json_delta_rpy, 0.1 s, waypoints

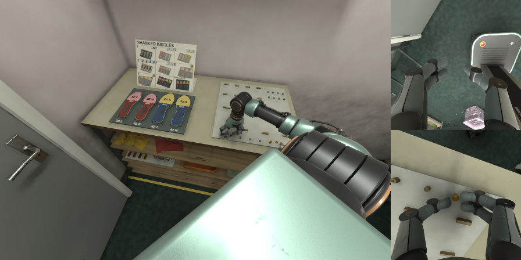R 383 -481 859, 0 0 -100, 46 89 0, 14, tips 0 -16 129, 12 15 131, -12 15 131. L 207 290 774, -3 13 -99, -11 -99 -12, 30, tips 0 24 145, 12 -23 147, -12 -23 147. Base. Head -36 52. Camera 112 -45 1512, 50 -36 -79, -59 -81 0

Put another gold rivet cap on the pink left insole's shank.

{"right": {"position": {"x": 0.0, "y": -0.1, "z": -0.7}, "rotation": {"roll": 0.1, "pitch": 0.0, "yaw": -0.2}, "grip": 0.10, "thumb": {"thumb_x": 0.0, "thumb_y": 2.0, "thumb_z": 0.0}, "index": {"index_x": 0.0, "index_y": -2.0, "index_z": 0.0}, "middle": {"middle_x": 0.0, "middle_y": -2.0, "middle_z": 0.0}}, "left": {"position": {"x": 0.1, "y": 0.4, "z": -0.2}, "rotation": {"roll": -0.2, "pitch": 0.0, "yaw": 0.3}, "thumb": {"thumb_x": 0.0, "thumb_y": -0.5, "thumb_z": -0.5}, "index": {"index_x": 0.0, "index_y": -0.4, "index_z": -0.5}, "middle": {"middle_x": 0.0, "middle_y": -0.4, "middle_z": -0.5}}, "base": {"forward": 0.4, "left": 0.2, "turn_left": 0.0}}
